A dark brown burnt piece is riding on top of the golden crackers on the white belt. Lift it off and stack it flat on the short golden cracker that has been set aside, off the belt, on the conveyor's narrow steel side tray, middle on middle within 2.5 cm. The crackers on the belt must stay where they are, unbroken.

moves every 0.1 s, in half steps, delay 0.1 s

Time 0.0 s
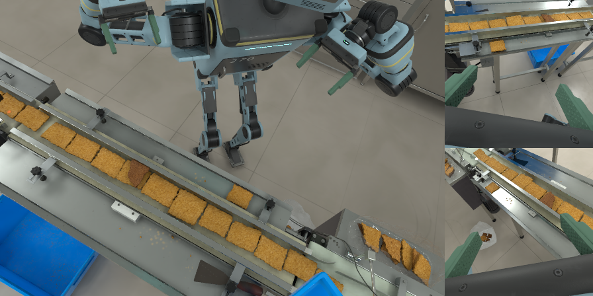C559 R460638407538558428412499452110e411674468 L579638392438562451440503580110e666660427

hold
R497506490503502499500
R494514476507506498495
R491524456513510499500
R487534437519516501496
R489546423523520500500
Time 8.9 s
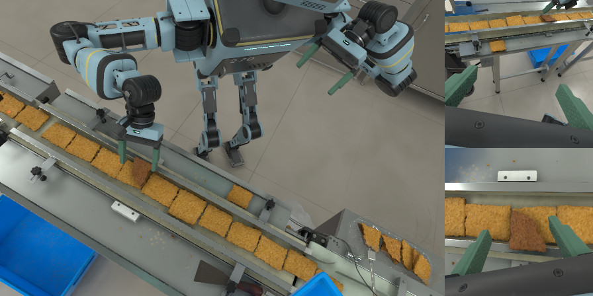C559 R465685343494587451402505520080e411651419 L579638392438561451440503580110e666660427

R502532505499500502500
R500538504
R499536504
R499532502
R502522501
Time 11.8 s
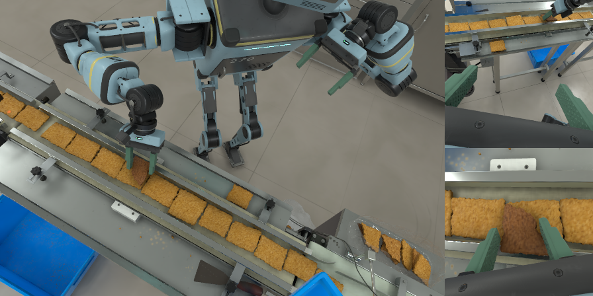C559 R465692344494587451402504520055e411651420 L579638392438561451440503580110e666660427

R545456494500498500500
R573472489496494500500
R593490486490490503500
R602500485490486503500e545500421
R604502486490486503500e553498422
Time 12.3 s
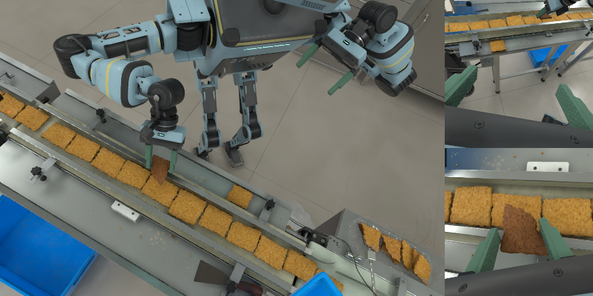C559 R485686341496584447401503513055e419652403 L579638392438562451440503580110e666660427

R602500485489488502500e559500424
R604502486490488503500
R604502486491486501500
R604502486491486501500
R603502488489486502500
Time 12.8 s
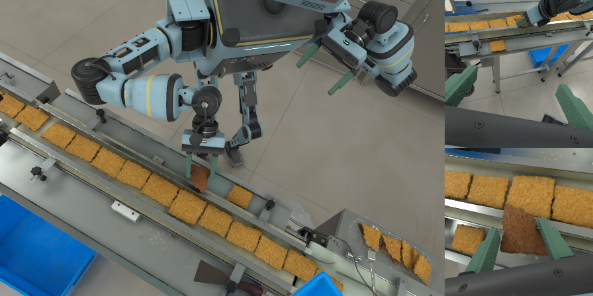C559 R513686337501579439400502501055e438653383 L579638392438562451440503580110e666660427

R601502487490488503500
R601506487491488501500e584500453
R597514488491490501500
R576530492
R551544496498498499500
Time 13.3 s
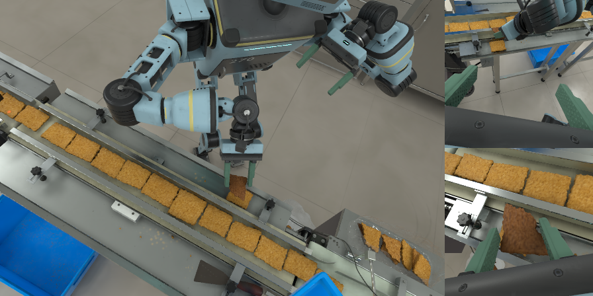C559 R538690333505575434400499492055e459655371 L579638392438562451440503580110e666660427

R527544497500498500500
R509534499
R500518500
hold
R500500500
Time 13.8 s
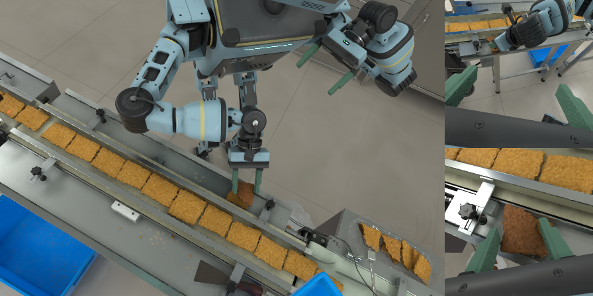C559 R542697333505575434400499491055e462658370 L579638392438561451440503580110e666660427

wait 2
R497504501
R497508503
R497512503
R497512503
R497510503
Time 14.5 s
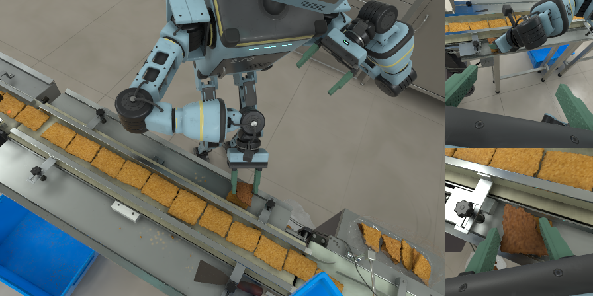C559 R541699333505575434400499491055e462659370 L579638392438561451440503580110e666660427

R497510501
R498512499
R498512499
R500508500
R500504500
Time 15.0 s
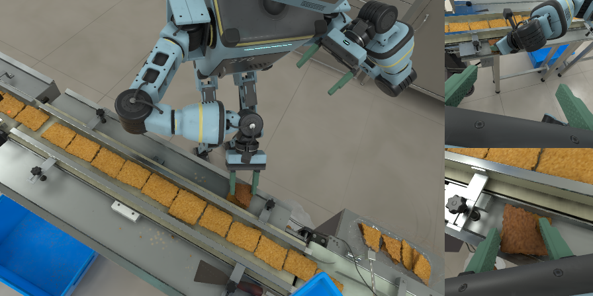C559 R541702334505575434400499491055e461661370 L579638392438562451440503580110e666660427

R500504500
R500504500
R500504500
R500504500
R500504500
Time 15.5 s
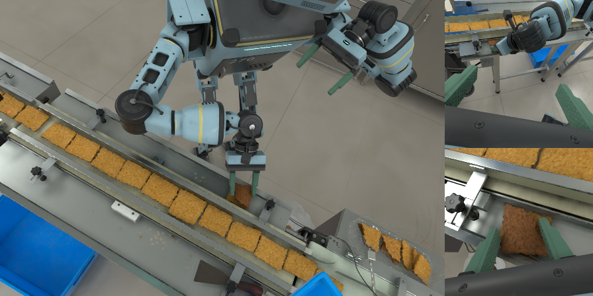C559 R541703334505575434400499491055e461661371 L579638392438561451440503580110e666660427

R500504500
R500504500
R500500500
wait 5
R500500500500500500516
hold
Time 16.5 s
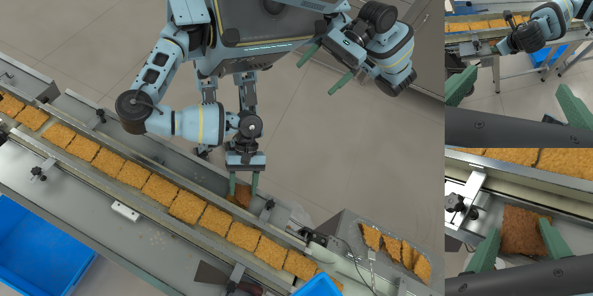C559 R541703334505575434400499491056e461662371 L579638392438561451440503580110e666660427

hold
hold
R500498500
R500488500
R500474500
R499456504
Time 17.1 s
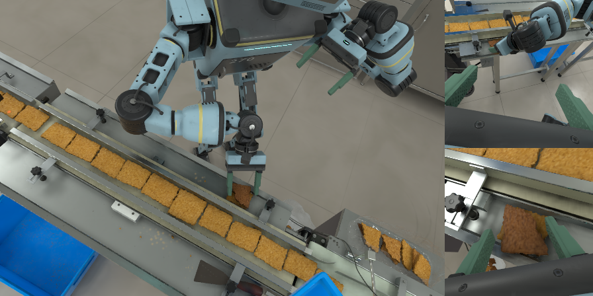C559 R541701334505575434400499491071e461660370 L579638392438561451440503580110e666660427

R499444508
R499434519
R499430532
R497438535
R496450533
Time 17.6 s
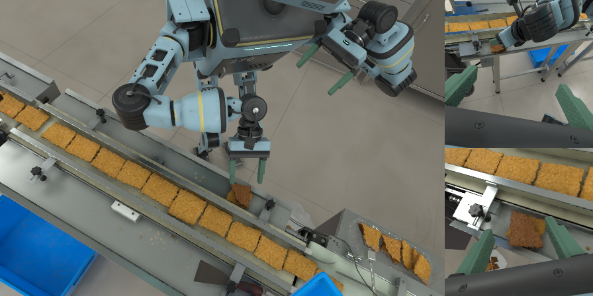C559 R540685339506574433400499491071e462653370 L579638392438561451440503580110e666660427

R497464525
R498478516
R500490506
hold
R500500500
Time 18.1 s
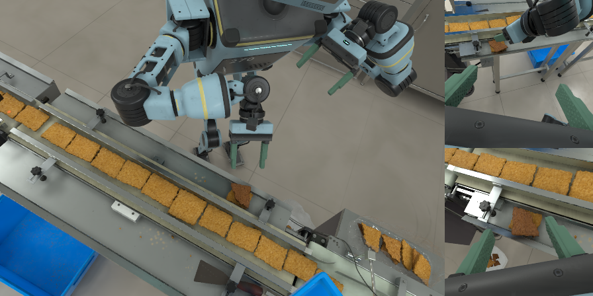C559 R540678344505574433400499491071e462650370 L579638392438561451440503580110e666660427

hold
hold
hold
hold
hold
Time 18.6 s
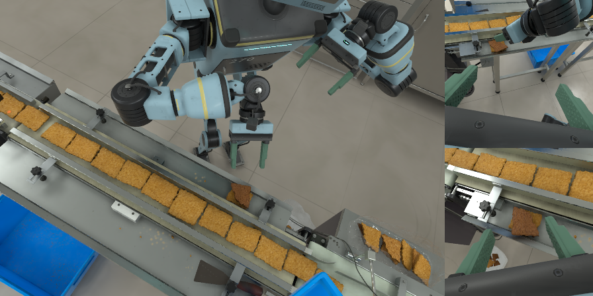C559 R540678344505574433400499491071e462650370 L579638392438561451440503580110e666660427

hold
hold
hold
hold
hold
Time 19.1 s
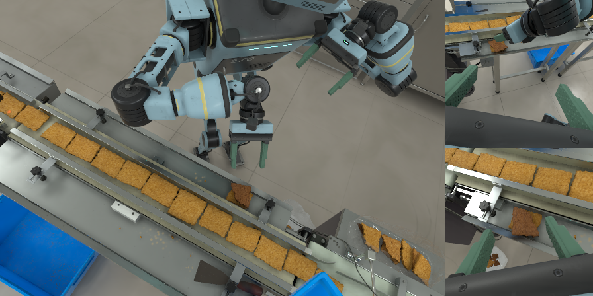C559 R540678344505574433400499491071e462650370 L579638392438561451440503580110e666660427

done
